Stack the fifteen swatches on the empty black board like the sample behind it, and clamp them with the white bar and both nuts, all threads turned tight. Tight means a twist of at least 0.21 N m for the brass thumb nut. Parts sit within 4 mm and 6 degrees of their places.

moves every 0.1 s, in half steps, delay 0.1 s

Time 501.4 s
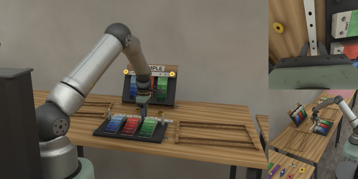C516 R513633564500600500469500405036e487524493

hold
hold
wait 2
R500478500
R498454496
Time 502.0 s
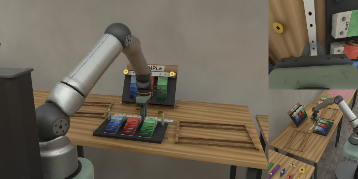C516 R513633564500600500469500405023e487524493

R490436484500498500500
R479432471500496500500
R471436457500496500500
R466448449500494500500
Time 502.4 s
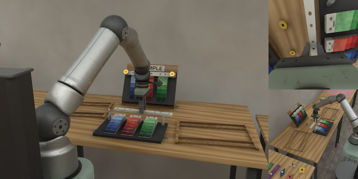C516 R510621560500600500470500405023e484516487

R469468453
R475488461
R483500475498498502500
R492502486
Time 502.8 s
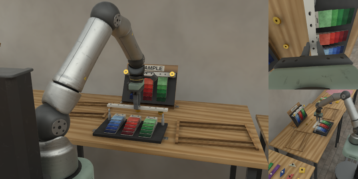C516 R504613550501600500473501404023e478506478

R496502494
hold
hold
hold
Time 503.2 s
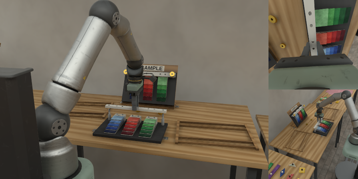C516 R502614548500600500474500404023e478505477

R500506498
R500512498
R502514500502500498500
R502514500
R500518500500498500500
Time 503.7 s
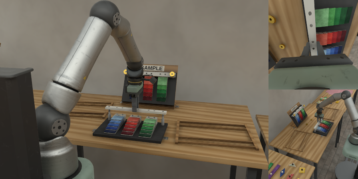C516 R502616548500600500474500404023e478506478

R500522500
R500522500
R500520500
R500514500
